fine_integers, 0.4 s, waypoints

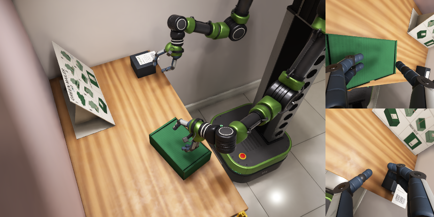R 581 -211 140, 64 -8 -76, 50 -71 49, 34, tips 0 -26 145, 12 25 146, -12 26 147. L 673 219 148, 36 -43 -83, 14 -85 50, 72, tips 0 45 146, 12 -44 147, -12 -44 147. Base. Camera 989 781 1158, -24 -57 -79, -91 41 -1
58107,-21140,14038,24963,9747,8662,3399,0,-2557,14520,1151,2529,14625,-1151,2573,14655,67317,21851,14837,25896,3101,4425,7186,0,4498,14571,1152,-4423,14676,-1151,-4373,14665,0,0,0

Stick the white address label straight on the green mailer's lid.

55490,-27936,13965,21219,12320,9429,1620,0,-1495,14267,1152,1740,14475,-1151,1741,14508,69614,22812,14677,25927,4059,3616,7220,0,4549,14569,1152,-4430,14681,-1152,-4438,14665,29,-10,-1
